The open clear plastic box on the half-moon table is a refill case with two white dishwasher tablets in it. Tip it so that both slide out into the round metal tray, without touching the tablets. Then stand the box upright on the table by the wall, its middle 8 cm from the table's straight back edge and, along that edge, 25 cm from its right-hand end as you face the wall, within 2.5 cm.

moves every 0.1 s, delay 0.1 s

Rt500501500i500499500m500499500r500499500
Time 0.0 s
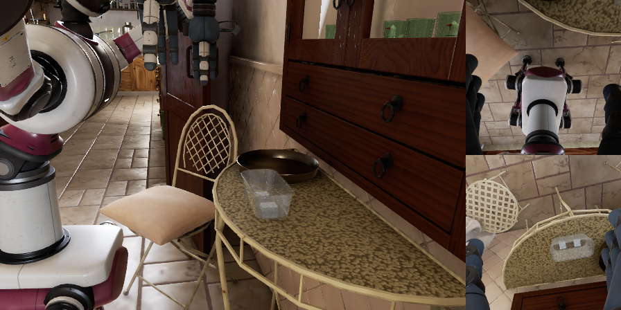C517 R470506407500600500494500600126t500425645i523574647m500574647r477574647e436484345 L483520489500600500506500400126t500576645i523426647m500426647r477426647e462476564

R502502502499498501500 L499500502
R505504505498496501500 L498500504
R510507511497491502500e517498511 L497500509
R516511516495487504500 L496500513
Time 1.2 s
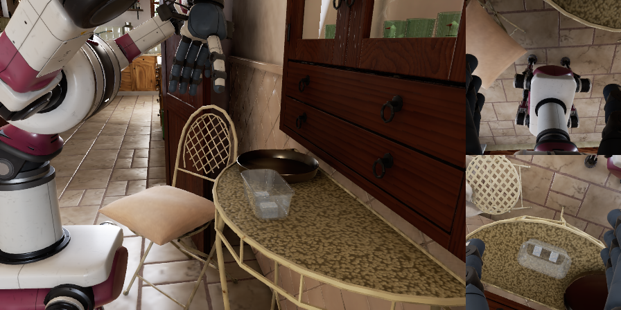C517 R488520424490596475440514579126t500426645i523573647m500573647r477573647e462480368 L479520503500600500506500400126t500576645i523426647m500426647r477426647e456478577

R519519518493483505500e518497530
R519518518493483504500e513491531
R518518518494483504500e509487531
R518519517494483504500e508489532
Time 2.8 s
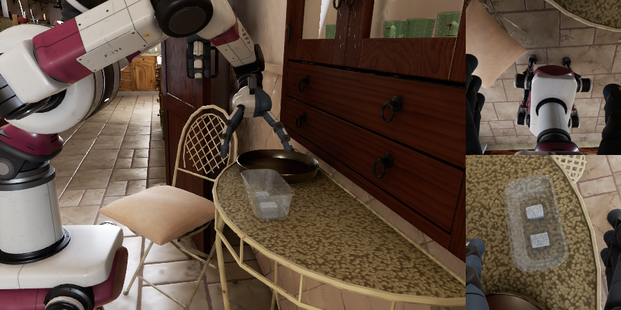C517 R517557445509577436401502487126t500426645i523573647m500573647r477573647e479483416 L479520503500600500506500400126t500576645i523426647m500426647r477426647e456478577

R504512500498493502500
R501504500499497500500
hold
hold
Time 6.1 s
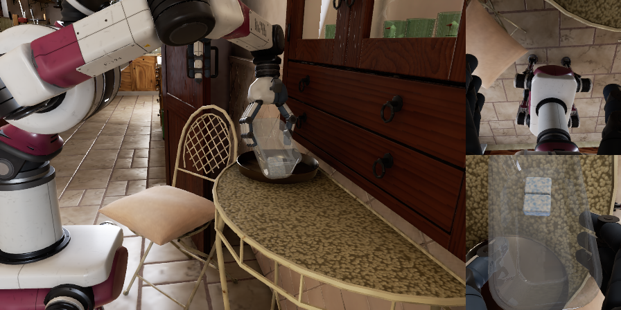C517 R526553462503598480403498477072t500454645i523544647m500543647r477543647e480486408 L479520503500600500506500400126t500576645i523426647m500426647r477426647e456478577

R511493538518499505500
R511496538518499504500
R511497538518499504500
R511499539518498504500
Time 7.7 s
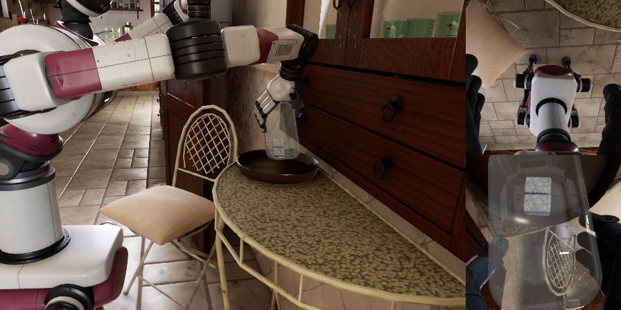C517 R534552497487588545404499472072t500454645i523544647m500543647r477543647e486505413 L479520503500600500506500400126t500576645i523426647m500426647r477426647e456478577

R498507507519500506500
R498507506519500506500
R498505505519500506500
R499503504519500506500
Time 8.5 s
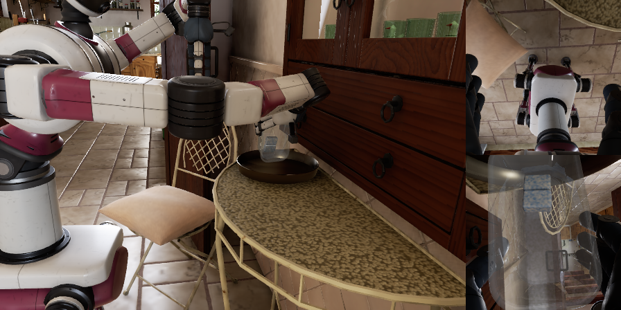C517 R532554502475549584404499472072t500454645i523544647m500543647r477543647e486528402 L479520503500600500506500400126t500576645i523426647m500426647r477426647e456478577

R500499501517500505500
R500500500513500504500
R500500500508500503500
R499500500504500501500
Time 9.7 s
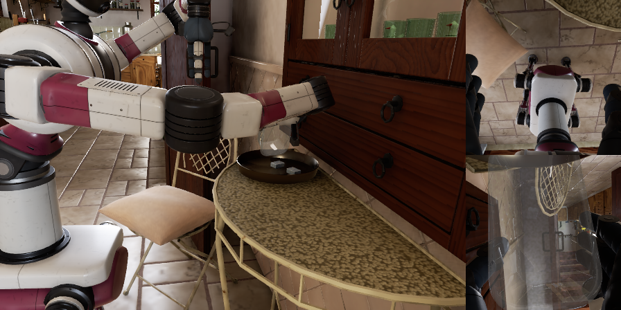C517 R533549497474547584405503470072t500454645i523544647m500543647r477543647e486527399 L479520503500600500506500400126t500576645i523426647m500426647r477426647e456478577

R503489473482498492500
R503491469482498491500
R504493467483498491500
R505496465483498491500
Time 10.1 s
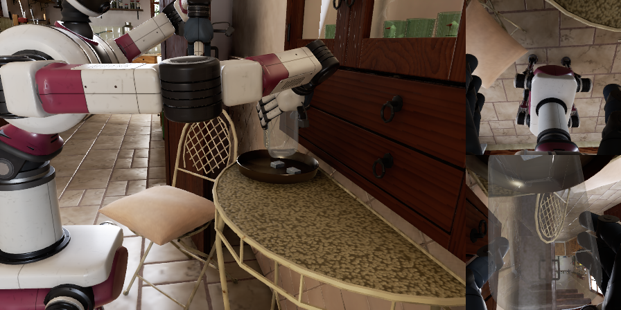C517 R534545484480570569406506466072t500454645i523544647m500543647r477543647e485514395 L479520503500600500506500400126t500576645i523426647m500426647r477426647e456478577

R505499463482497491500
R505502462482497492500
R506503461482498492500
R506506461482498491500
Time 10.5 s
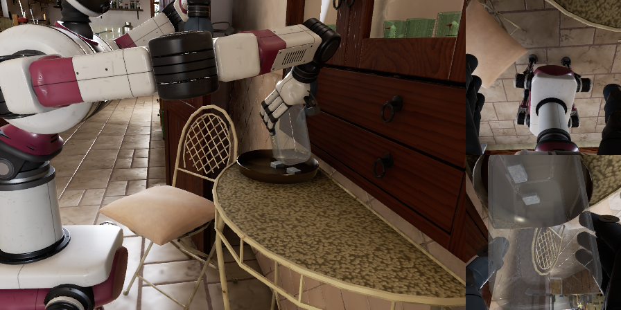C517 R537546468487587548408508461072t500454645i523544647m500543647r477543647e483506390 L479520503500600500506500400126t500576645i523426647m500426647r477426647e456478577

R507508461482498491500
R508510462483498491500
R509511463483498492500
R509513464482498492500
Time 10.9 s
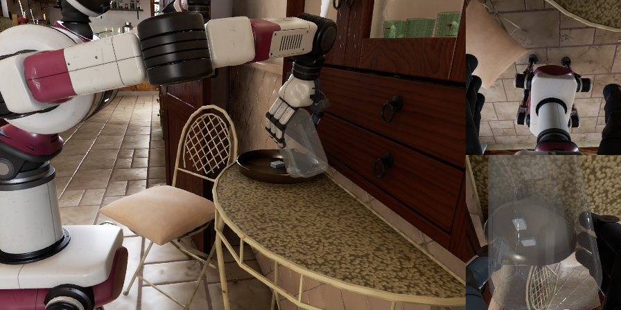C517 R540551451498597524410509456072t500454645i523544647m500543647r477543647e480501386 L479520503500600500506500400126t500576645i523426647m500426647r477426647e456478577

R510514465482498491500
R510515468482498491500
R511517470482498491500
R512518472482498491500
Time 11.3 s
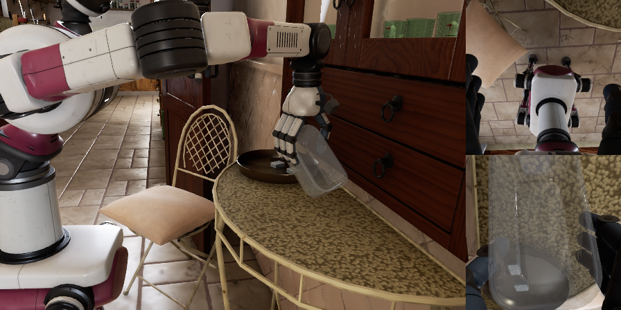C517 R544557436509600498413507452072t500454645i523544647m500543647r477543647e479499385 L479520503500600500506500400126t500576645i523426647m500426647r477426647e456478577

R512518475483498491500
R512518478483498491500
R512519481482498491500
R513519484482498491500
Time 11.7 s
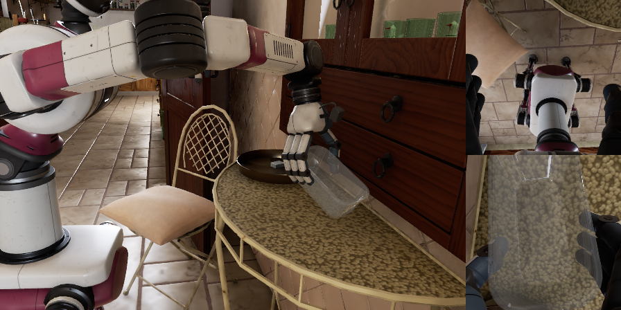C517 R550565425522594474415505447072t500454645i523544647m500543647r477543647e480499387 L479520503500600500506500400126t500576645i523426647m500426647r477426647e456478577

R514518487483498491500
R514517491483498491500
R513517494483498492500
R510517498486498494500
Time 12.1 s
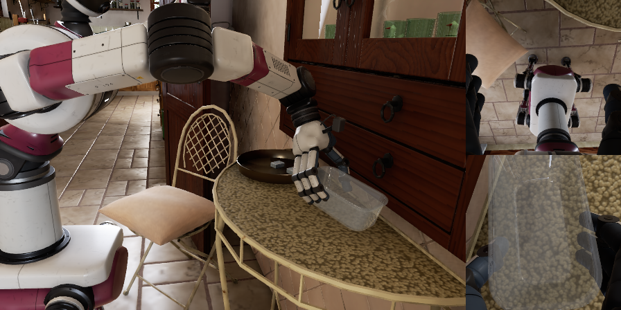C517 R556573420534581452417501444072t500454645i523544647m500543647r477543647e483501394 L479520503500600500506500400126t500576645i523426647m500426647r477426647e456478577

R508515500491499495500
R505511500
R502508500499500499500
hold
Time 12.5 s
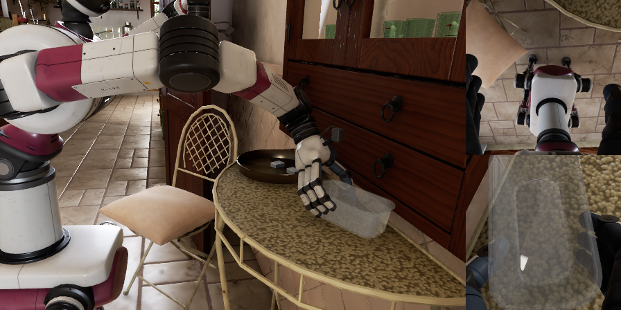C517 R558578420537575446418500443072t500454645i523544647m500543647r477543647e484505399 L479520503500600500506500400126t500576645i523426647m500426647r477426647e456478577

R500501501
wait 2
Rt500507500i500494500m500495500r500496500
Rt500502500i500498500m500498500r500499500
Rt500499500i500501500m500501500r500501500
Rt500498500i500502500m500502500r500502500
Rt500497500i500503500m500503500r500503500
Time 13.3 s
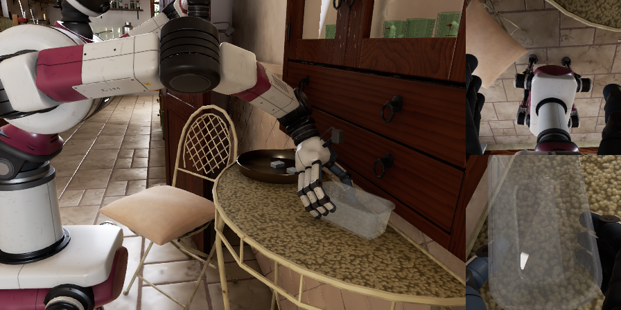C517 R558578420537575446418500443075t500452645i523545647m500545647r477544647e485505399 L479520503500600500506500400126t500576645i523426647m500426647r477426647e456478577

Rt500496500i500504500m500504500r500504500
Rt500486500i500512500m500512500r500513500
Rt500488500i500513500m500513500r500514500
hold
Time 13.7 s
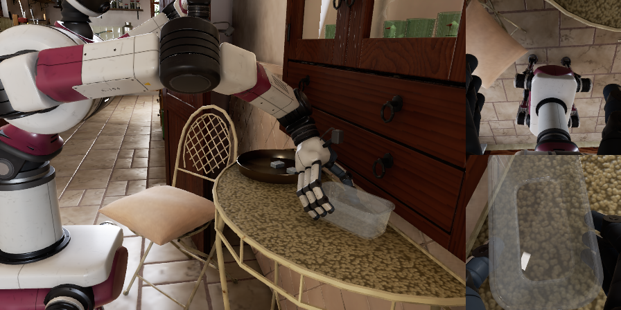C517 R558578420537575446418500443095t500442645i523555647m500555647r477555647e485505399 L479520503500600500506500400126t500576645i523426647m500426647r477426647e456478577

hold
hold
hold
hold
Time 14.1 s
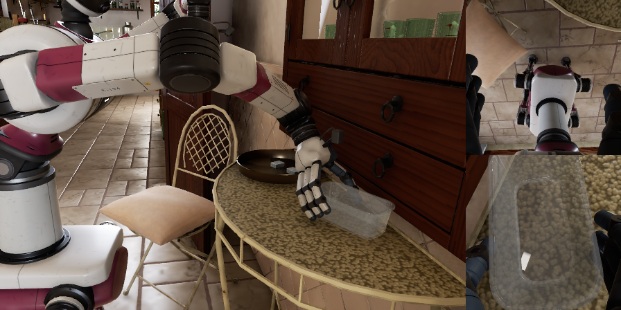C517 R558578420537575446418500443103t500439645i523560647m500559647r477560647e485505399 L479520503500600500506500400126t500576645i523426647m500426647r477426647e456478577

hold
R499499500
R497494503
R493487508
R486476515
R480467521
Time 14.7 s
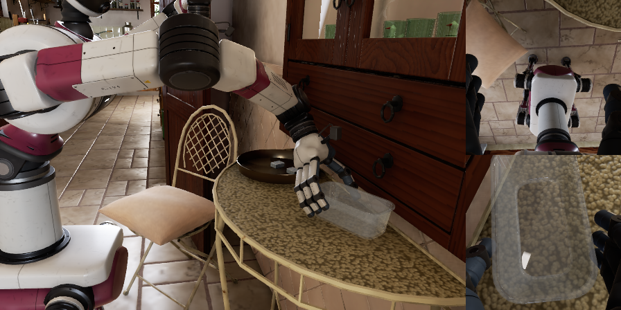C517 R556574423538576446418500443103t500439645i523560647m500559647r477560647e484501399 L479520503500600500506500400126t500576645i523426647m500426647r477426647e456478577

R477460522
R476459522
R478463518
R482471514
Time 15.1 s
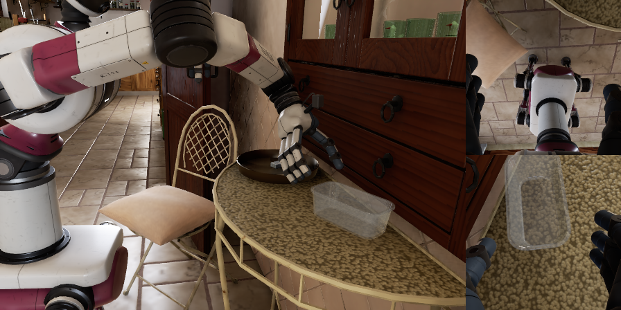C517 R547558432538575446418501443103t500439645i523560647m500559647r477560647e481490400 L479520503500600500506500400126t500576645i523426647m500426647r477426647e456478577

R490484508
R496495503
hold
hold
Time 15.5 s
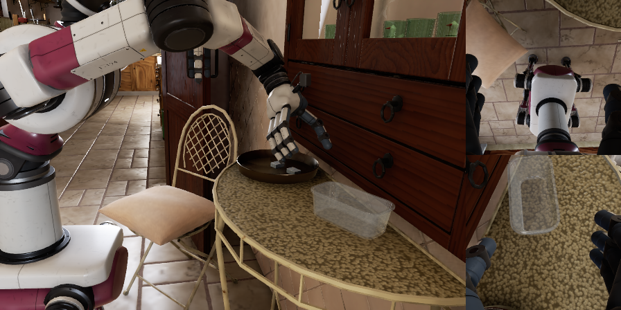C517 R543552435538575446418500443103t500439645i523560647m500559647r477560647e480488401 L479520503500600500506500400126t500576645i523426647m500426647r477426647e456478577

hold
hold
hold
hold
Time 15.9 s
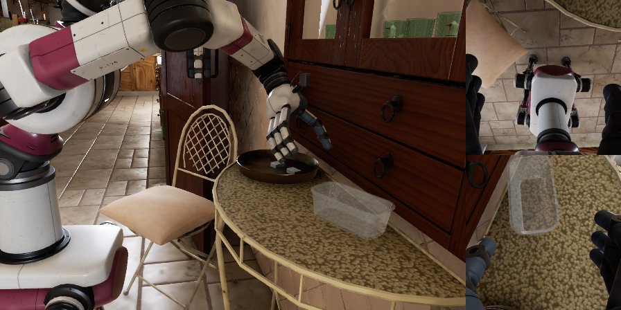C517 R543552435537575446418500443103t500439645i523560647m500559647r477560647e480488401 L479520503500600500506500400126t500576645i523426647m500426647r477426647e456478577

hold
hold
hold
hold
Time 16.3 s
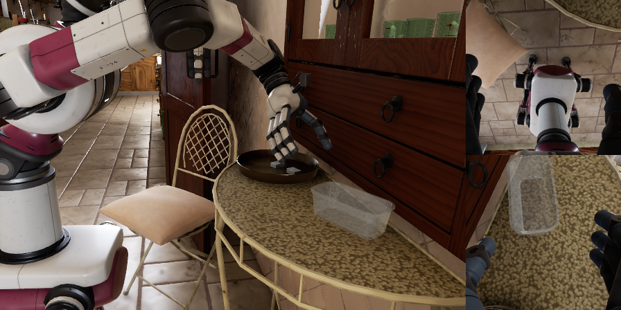C517 R543552435537575446418500443103t500439645i523560647m500559647r477560647e480488401 L479520503500600500506500400126t500576645i523426647m500426647r477426647e456478577

hold
hold
hold
hold
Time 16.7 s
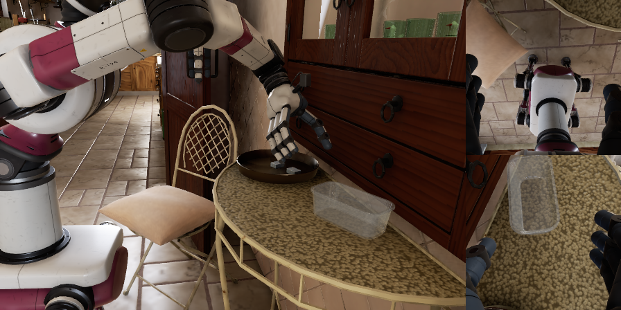C517 R543552435537575446418500443103t500439645i523560647m500559647r477560647e480488401 L479520503500600500506500400126t500576645i523426647m500426647r477426647e456478577

done
